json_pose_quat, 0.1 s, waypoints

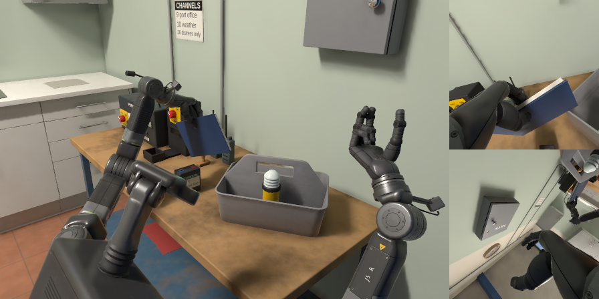R 687 -278 462, 22 13 97, 36 91 -20, 70, tips 15 4 125, 24 90 126, 6 89 125, -10 41 66, -22 39 59. L 690 410 264, 29 -30 -91, -94 -27 -21, 10, tips 15 -35 124, 24 -60 125, 6 -61 125, -10 -43 56, -22 -42 51. Camera -3 -591 667, 59 71 -39, 77 -64 1
{"right": {"position": [0.687, -0.278, 0.462], "rotation": [0.973, -0.086, 0.095, -0.193], "gripper": 0.070, "thumb": [0.015, 0.004, 0.125], "index": [0.024, 0.090, 0.126], "middle": [0.006, 0.089, 0.125], "ring": [-0.010, 0.041, 0.066], "little": [-0.022, 0.039, 0.059]}, "left": {"position": [0.690, 0.410, 0.264], "rotation": [0.030, 0.770, -0.602, 0.209], "gripper": 0.010, "thumb": [0.015, -0.035, 0.124], "index": [0.024, -0.060, 0.125], "middle": [0.006, -0.061, 0.125], "ring": [-0.010, -0.043, 0.056], "little": [-0.022, -0.042, 0.051]}}

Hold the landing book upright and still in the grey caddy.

{"right": {"position": [0.716, -0.290, 0.454], "rotation": [0.977, -0.011, 0.161, -0.141], "gripper": 0.062, "thumb": [0.015, 0.007, 0.125], "index": [0.024, 0.084, 0.125], "middle": [0.006, 0.085, 0.125], "little": [-0.021, 0.040, 0.059]}, "left": {"position": [0.711, 0.344, 0.285], "rotation": [0.052, 0.814, -0.544, 0.199], "gripper": 0.000, "thumb": [0.019, -0.064, 0.111], "index": [0.021, -0.043, 0.119], "middle": [0.005, -0.047, 0.118]}}
